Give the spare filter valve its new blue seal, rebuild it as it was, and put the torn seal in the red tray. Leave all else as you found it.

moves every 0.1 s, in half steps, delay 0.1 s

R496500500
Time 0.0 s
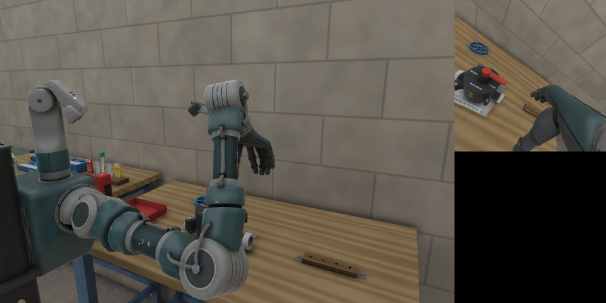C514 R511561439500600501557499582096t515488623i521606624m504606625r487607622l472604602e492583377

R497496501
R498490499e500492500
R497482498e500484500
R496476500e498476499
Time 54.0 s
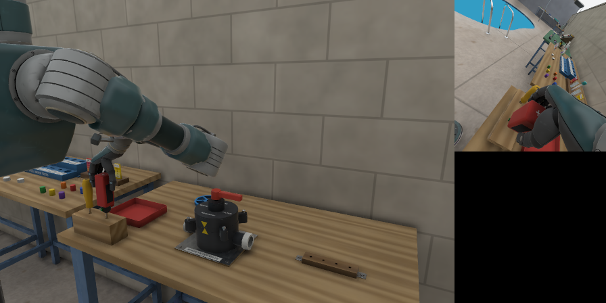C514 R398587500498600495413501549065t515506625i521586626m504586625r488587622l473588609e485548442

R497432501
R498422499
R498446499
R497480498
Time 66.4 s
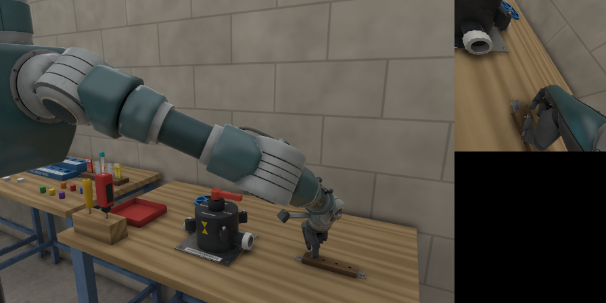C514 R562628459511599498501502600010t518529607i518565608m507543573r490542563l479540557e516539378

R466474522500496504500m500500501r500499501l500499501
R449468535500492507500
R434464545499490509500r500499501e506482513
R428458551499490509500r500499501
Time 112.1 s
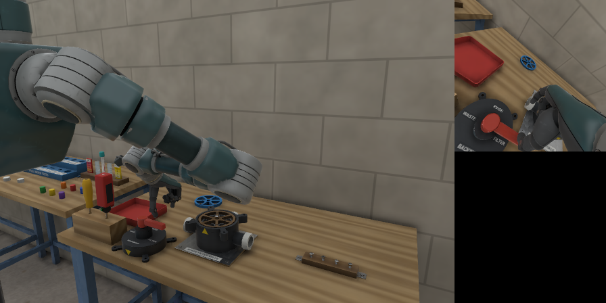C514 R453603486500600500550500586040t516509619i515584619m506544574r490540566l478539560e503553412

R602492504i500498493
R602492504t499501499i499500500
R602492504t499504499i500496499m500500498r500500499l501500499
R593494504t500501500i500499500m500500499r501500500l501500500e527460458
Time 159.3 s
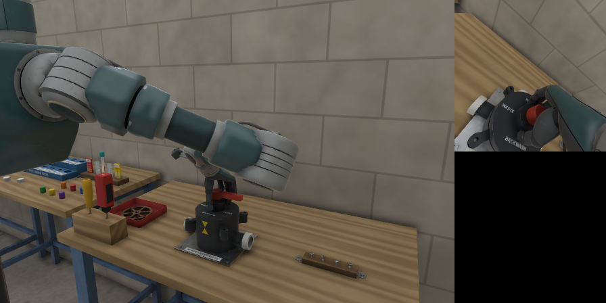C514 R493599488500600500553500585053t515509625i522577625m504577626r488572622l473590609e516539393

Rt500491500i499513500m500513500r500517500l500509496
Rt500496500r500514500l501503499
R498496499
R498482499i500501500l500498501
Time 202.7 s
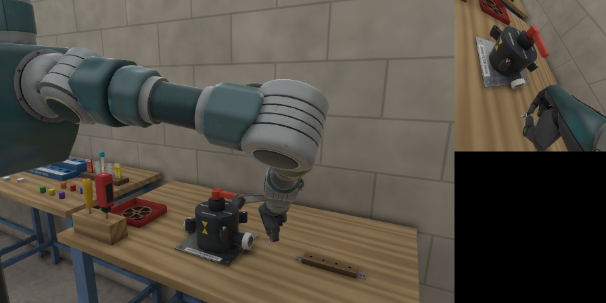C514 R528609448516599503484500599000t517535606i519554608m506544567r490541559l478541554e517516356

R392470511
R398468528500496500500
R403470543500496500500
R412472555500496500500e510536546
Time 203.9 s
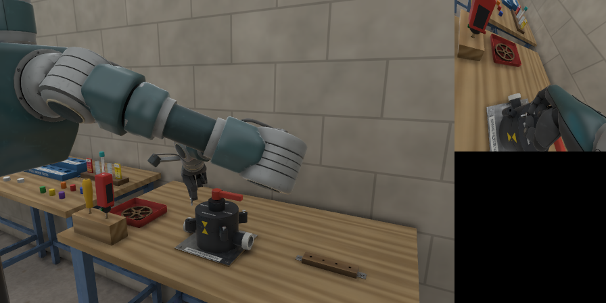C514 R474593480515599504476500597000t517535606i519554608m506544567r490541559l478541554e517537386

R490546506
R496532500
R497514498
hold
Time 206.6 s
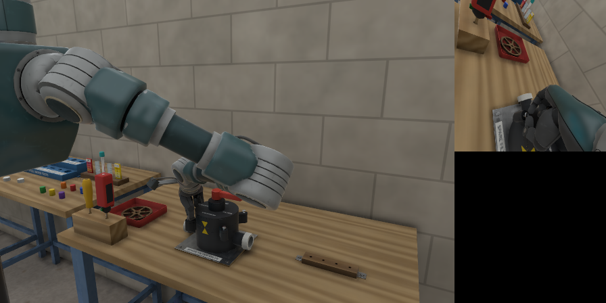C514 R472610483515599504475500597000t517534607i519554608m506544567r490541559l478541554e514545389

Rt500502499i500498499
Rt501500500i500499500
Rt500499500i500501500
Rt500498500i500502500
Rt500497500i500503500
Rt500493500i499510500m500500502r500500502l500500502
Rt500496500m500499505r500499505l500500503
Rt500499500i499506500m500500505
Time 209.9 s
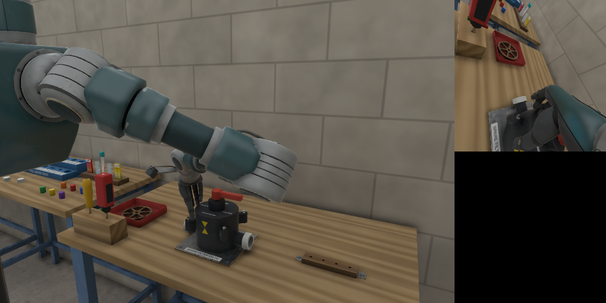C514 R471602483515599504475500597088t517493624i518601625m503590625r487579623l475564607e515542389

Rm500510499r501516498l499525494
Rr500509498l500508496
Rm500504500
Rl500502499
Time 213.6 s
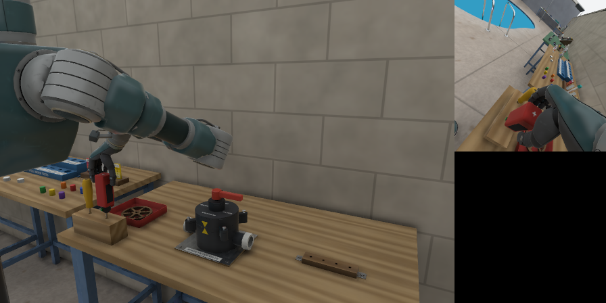C514 R399585500500600500412500548064t515508625i521586626m504586625r488587622l473589609e488545444

R497516501
R497506498
hold
Rt500504500i500496500m500495500r500495500l500497500
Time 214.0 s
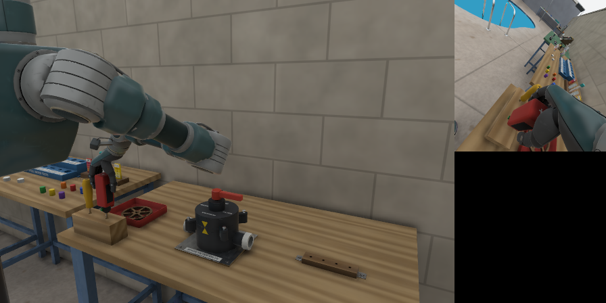C514 R399589500500600500412500548064t515508625i521586626m504586625r488587622l473589609e488547443

Rl500497500
Ri500495500m500495500r500495500l499498499
Rt500503500i500495500m500495500r500495500
Rt500504500i500495500m500495500r500495500
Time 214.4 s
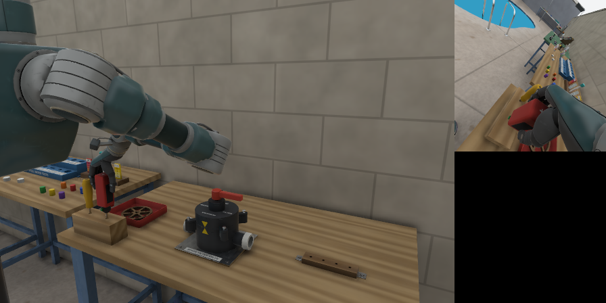C514 R399589500500600500412500548056t515511625i521582626m504581625r488582622l473584611e488547443

Ri500495500m500495500r500495500l500497500
Rt500504500i500495500m500495500r500495500l500494500
Rt500504500i500495500m500495500r500495500
Rt500504500i500495500m500495500r500495500l500495500
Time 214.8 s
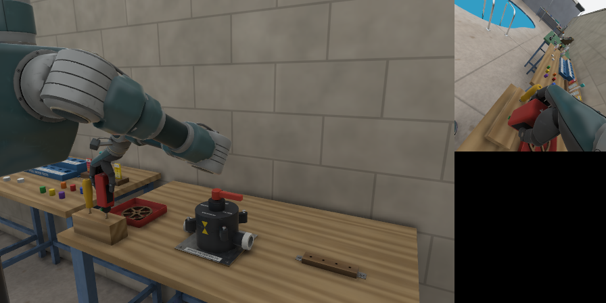C514 R399589500500600500412500548045t515515625i521576626m504575625r488576622l472581609e488547443

Rt500505500i500494500m500501500r500495500l500495500
Rt500501500i500499500m500499500r500494500l500493500
Rt501509498i500496499m500497499l500493500
R498500499t501517496i500491497m500494498
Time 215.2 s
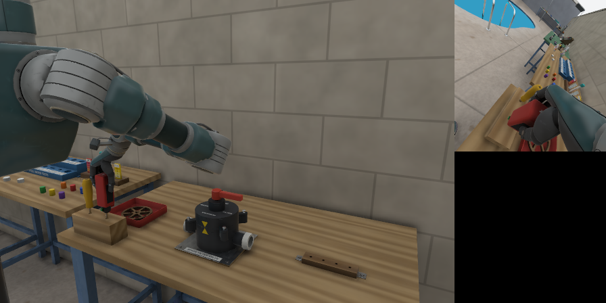C514 R399589500500600500412500548040t515518625i521572626m504573626r488569622l472574609e488547443

Rt502522495i500488497m500494498
R498486499t501520495
R498464499t501521495i500487497m500492498r500499500l500498500
R496444500
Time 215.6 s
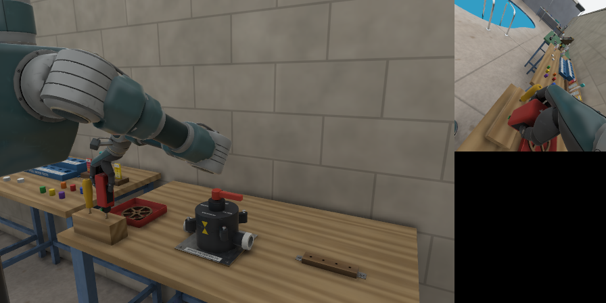C514 R399589500500600500412500548037t515520624i521572625m504573625r488567622l472570609e488547443

R497432498
R497428498
R498430499e506460517
R515440502500502500500e518464506
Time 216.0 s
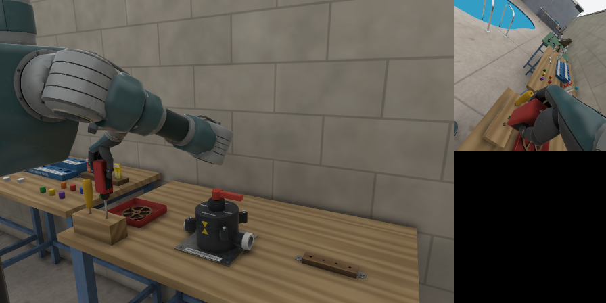C514 R399575500500600501412500548037t515520624i521572625m504572625r488566622l472568609e489541447

R550454506500508500500
R583470509498514499500
R601478510500516500500
R605482511500516500500
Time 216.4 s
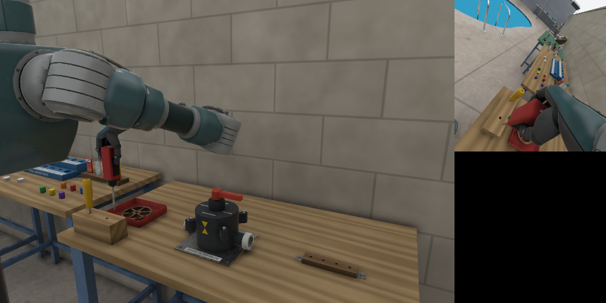C514 R409565501500600500415500553037t515520624i521572625m504572625r488566622l472568609e495535444

R605484511498516499500
R604484512499516497500
R603486514499518497500
R603486514500518500500
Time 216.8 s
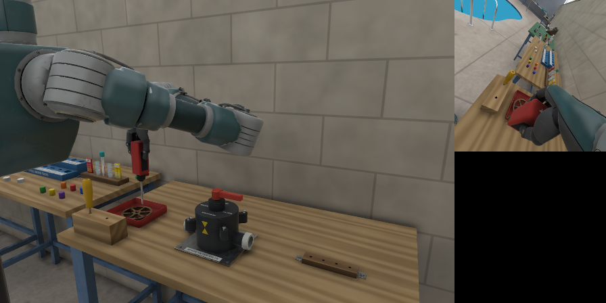C514 R432562503500600500422500562037t515520624i521572625m504572625r488566622l472568609e506532432

R604484512500516500500
R605484511499516497500e529480454
R604484512499516497500e526478460
R603484514501516498500e521482464
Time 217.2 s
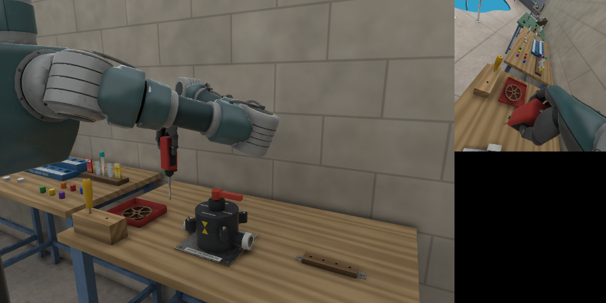C514 R456559506501600500430501572037t515520624i521572625m504572625r488566622l472568609e513529421

R603484514500516500500e515486470
R595484512498516499500e512486475
R583488509499514497500
R559500507501510498500
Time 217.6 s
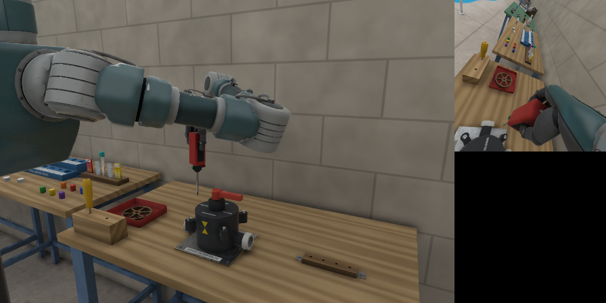C514 R478557508500600499440501580037t515520624i521572625m504572625r488566622l472568609e517525415

R526518504501506498500
R504524500
R496512500
hold
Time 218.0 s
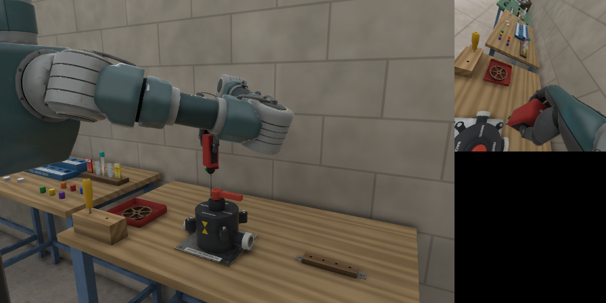C514 R487559509501600500444501583037t515520624i521572625m504572625r488566622l472568609e517526412

R497498498500500500500
hold
R496500500
R495504501
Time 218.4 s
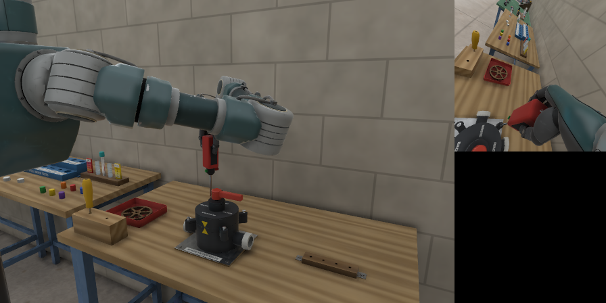C514 R487560509501600500444501583037t515520624i521572625m504572625r488566622l472568609e517526412

R495510501
R496512500
R496512500
R497514498
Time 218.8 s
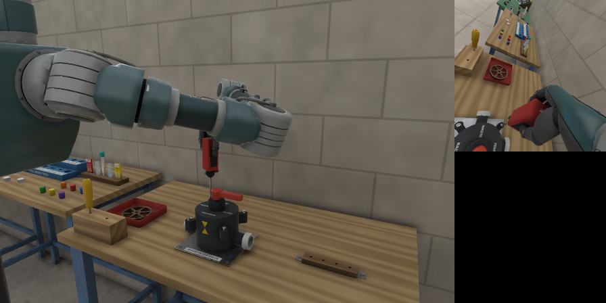C514 R486562510501600499444501583037t515520624i521572625m504572625r488566622l472568609e517527412

R497516498
R497514498
R497514498
R497514498
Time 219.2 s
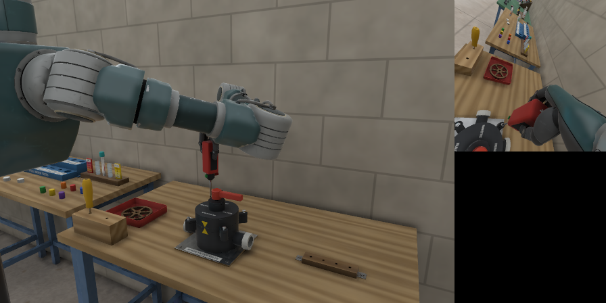C514 R486565510501600500444501583037t515520624i521572625m504572625r488566622l472568609e517529412

hold
hold
R497514498
hold
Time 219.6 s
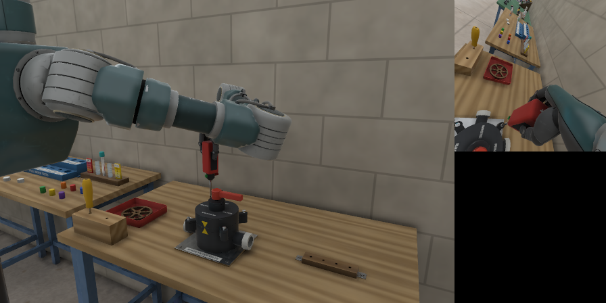C514 R486565510501600500444500583037t515520624i521572625m504572625r488566622l472568609e517529412

hold
hold
R497514498
hold
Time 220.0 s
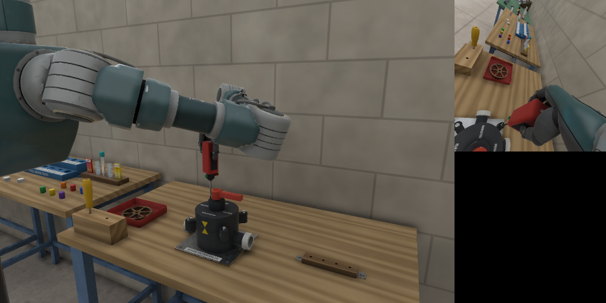C514 R486565510501600500444501583037t514520624i521571625m504572625r488566622l472568609e517529412

R498516496
R498516496t503521495i499487497
hold
hold
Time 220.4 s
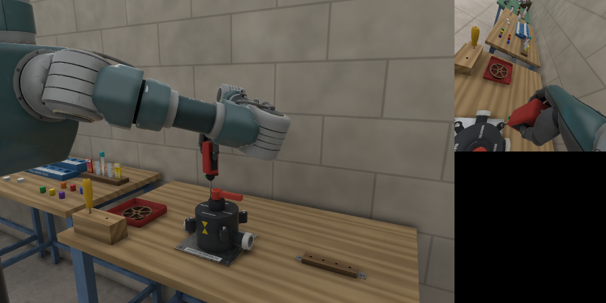C514 R486565510501600500444500583037t514520624i521571625m504572625r488566622l472568609e517529412

R497516498
hold
R498516496
hold
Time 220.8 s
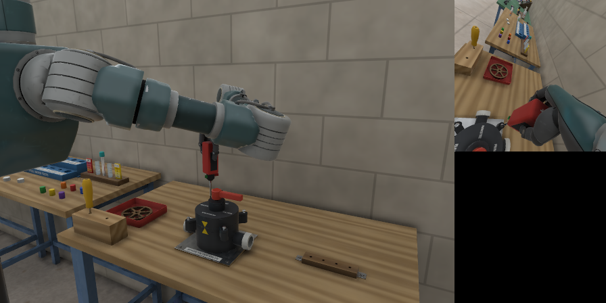C514 R486566510501600500444500583037t515520624i521572625m504572625r488566622l472568609e517529412

R498516496
hold
hold
hold
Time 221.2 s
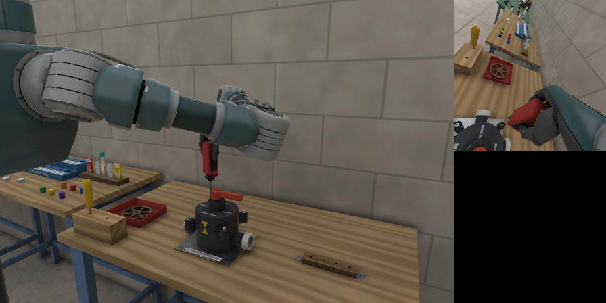C514 R486566510501600500444500583037t515520624i521572625m504572625r488566622l472568609e517529412

R498516496
R498516496
R498516496
hold
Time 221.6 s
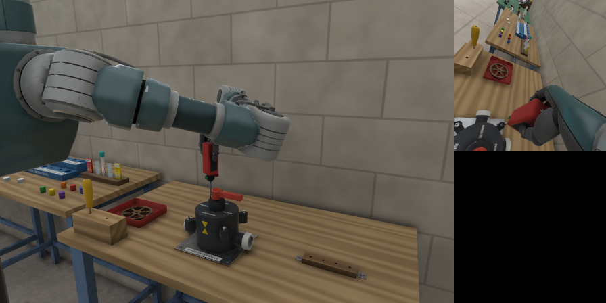C514 R486566510501600500444501583037t515520624i521572625m504572625r488566622l472568609e517529412

hold
hold
R498516496
hold
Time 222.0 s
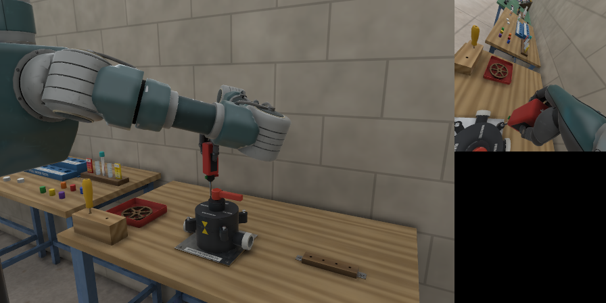C514 R486566510501600500444500583037t515520624i521572625m504572625r488566622l472568609e517529412

R496516495
hold
R497516498
hold
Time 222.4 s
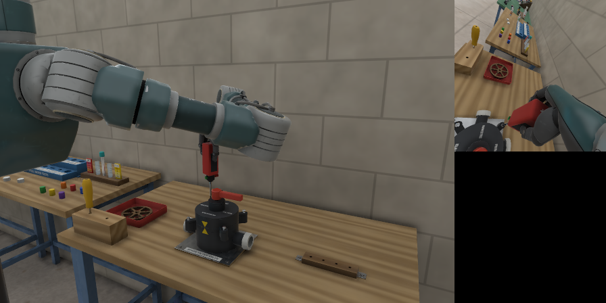C514 R486567510501600500443500582037t512520624i521571625m504573625r488566622l472568609e517530412

Rt513522496i499492498m500491498
Rt520524496i499495499
R500514500t524525496
hold
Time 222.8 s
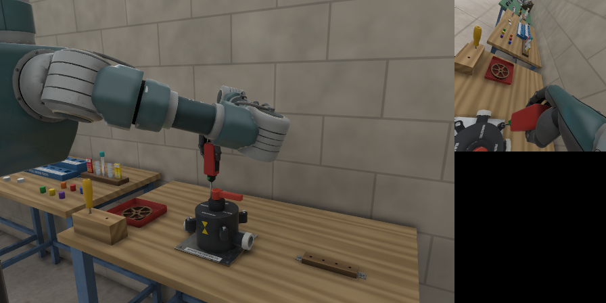C514 R486567510501600501442500582036t502518623i521566624m506573625r488566622l472568609e516530412

R499510497497498501500
R498504496498484499500
R497498498498472499500
R497498498498468499500
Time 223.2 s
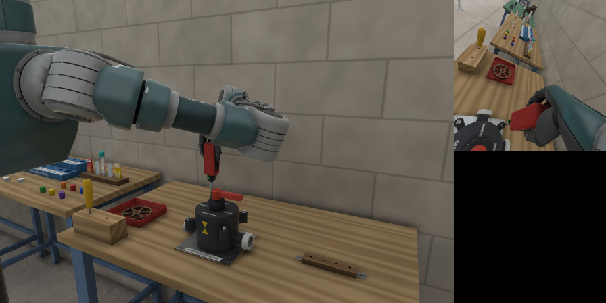C514 R486567510501600501437500577037t505519623i522568624m506573625r488566622l472568609e516530413

R494498499498466499500t518524494i498491498m498490497
R494496499500466500500
R497496498500466500500
R497492498500466500500t511522494m500492498
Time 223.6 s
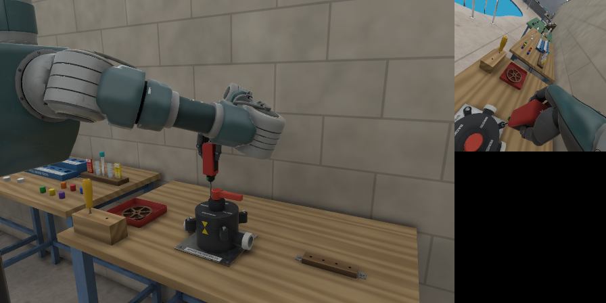C514 R486566510501600500418501557037t515520624i521571625m504573625r488566622l472568609e514530419

R497492498500472500500
R497492498500486500500t504521495i499487497
hold
Rt500520495i500486497
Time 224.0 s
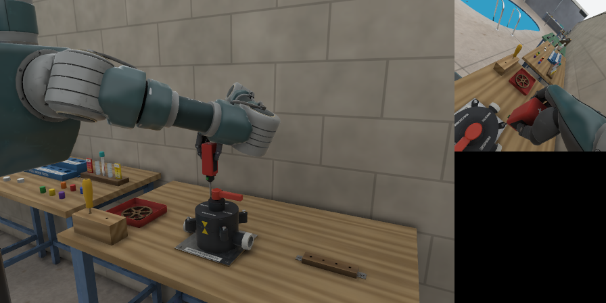C514 R486566510501600500408501540036t522521624i520572625m504571625r488566622l472568609e512529423

hold
R497492501501498498500t499520495
R496492500501490498500
R496494500500482500500t498520496
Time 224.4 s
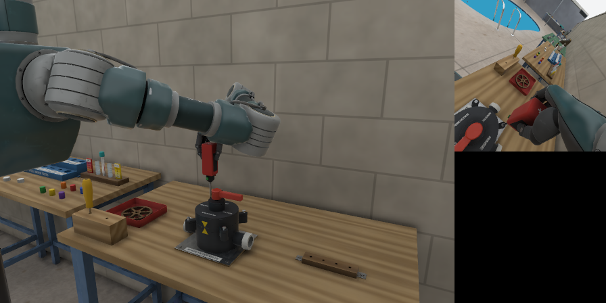C514 R486566510501600500408501539036t521521624i520572626m504571625r488566622l472568609e512529423

R497498498498480499500
R498496499498484499500t497520495
hold
hold
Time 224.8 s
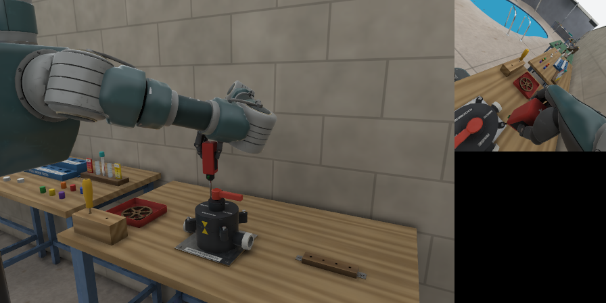C514 R486565510502600500404501527036t519520625i520572626m504571625r488566622l472568609e511528426

hold
hold
R496478500t498520495
R498454499500504500500
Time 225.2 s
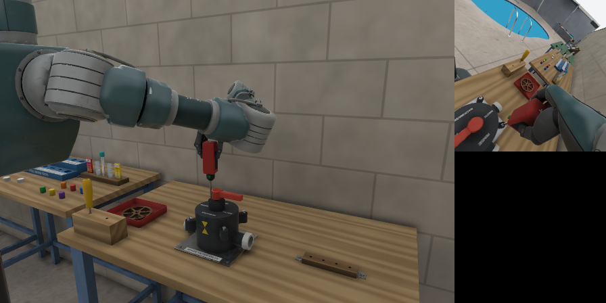C514 R486565509502600500404501526037t518520624i520572626m504572625r488566622l472568609e511528426

R506438494500514500500e513472489
R518438485500522500500e520470477
R535458476501528498500
R545482471501534498500
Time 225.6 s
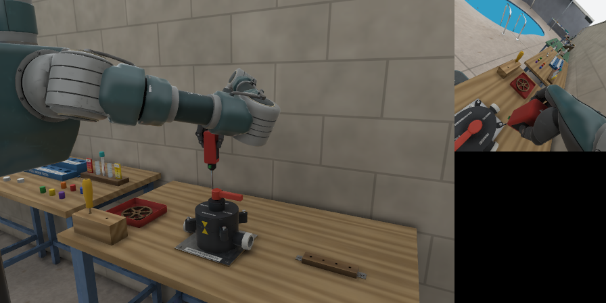C514 R488554508501600500406501535037t516520624i520572626m504572626r488566622l472568609e514523424

R550498469500536500500
R550498469500534500500
R549500468500534500500
R549498468500534500500t499520495
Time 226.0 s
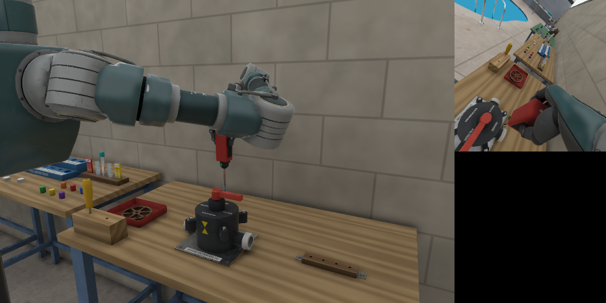C514 R499553502502600500418501557037t516520624i520572626m504572626r488566622l472568609e518523412

R549498468500532500500
R547502472499532497500
R536514477499528497500e508494458
R524526484500522500500
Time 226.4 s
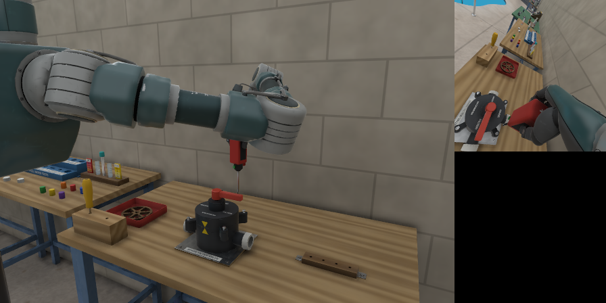C514 R511553495502600500435502576037t515520624i520571626m504572626r488566622l472568609e521523400

R510532492500512500500
R499530497500506500500
R496518500
hold
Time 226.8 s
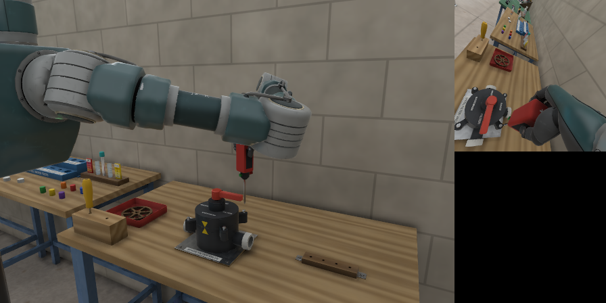C514 R514560493502600499444501583037t515520624i520571626m504572626r488566622l472568609e522524396

hold
hold
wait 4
R497498498
R496504500
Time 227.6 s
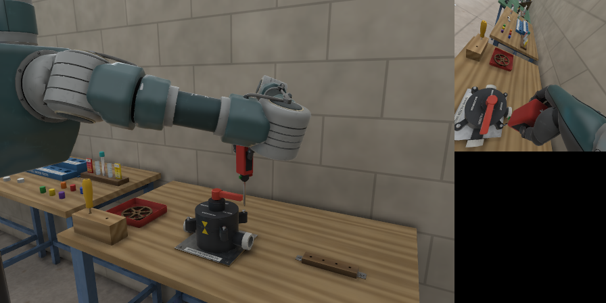C514 R514561493502600499444502583037t515520624i520571626m504572626r488566622l472568609e521524395

R496510500
R496512500
R497510498
R497510498
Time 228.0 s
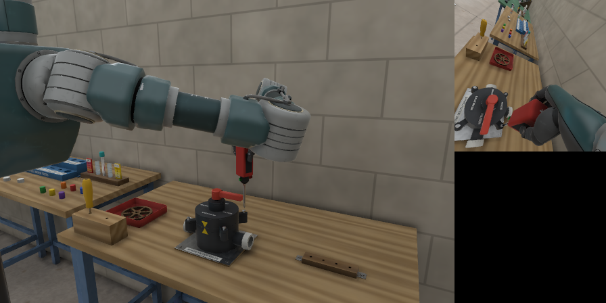C514 R514563493502600499444501583037t515520624i520571626m504572626r488566622l472568609e521525395

R497510498
R496510500
R496512500
R497514498
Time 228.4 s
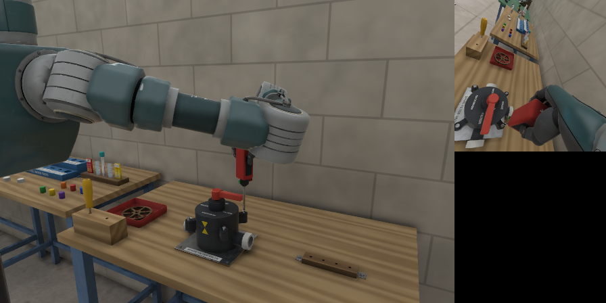C514 R514565493502600500444501583037t514520624i520571625m504572625r488566622l472568609e521526395

hold
Ri501488497r499499500
hold
hold
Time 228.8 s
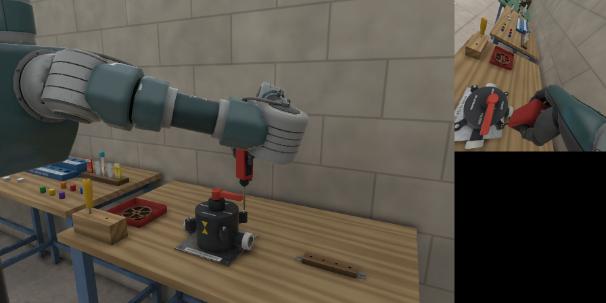C514 R514565494502600500444501583037t513520624i520571625m504572625r488566622l472568609e521526395

hold
hold
Rt504521496
hold
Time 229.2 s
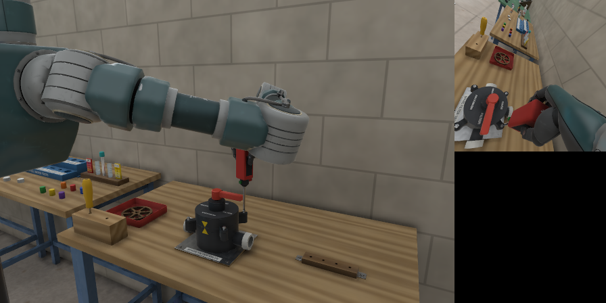C514 R514565494502600500444501583037t513520624i521570625m504572625r487565622l472568609e521526395

R497514498
hold
R498516496
hold
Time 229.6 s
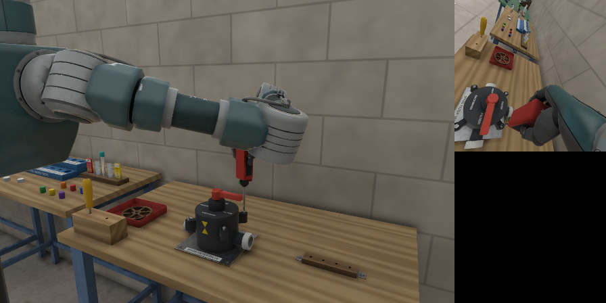C514 R514565494502600500444501583037t514520624i521571625m504572625r487565622l472568609e521526395

hold
R496516495
hold
R498516496
